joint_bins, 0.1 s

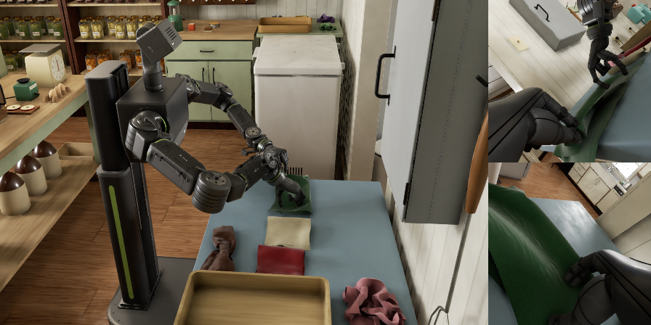R joints 72 40 -92 111 38 -64 66, 516 -83 773, 0 -1 -100, 96 28 0, 46, tips 12 10 104, 20 69 105, 5 68 105, -8 34 55, -18 33 50. L joints 40 64 -75 117 133 11 -73, 480 118 786, 45 -45 -77, -55 54 -64, 0, tips 13 -36 106, 22 -43 106, 2 -39 106, -8 -36 47, -18 -35 43. Torso joints 618. Base. Camera 561 -1469 1675, -13 87 -47, 99 13 -3

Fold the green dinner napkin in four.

128 128 128 128 128 128 128 146 128 128 128 128 128 128 128 128 128 128 128 128 128 128 128 121 127 133 130 125 133 127 0 128 128 128 128 128 128 128 128 128 128 128 128 128 128 128 128 128 128 128
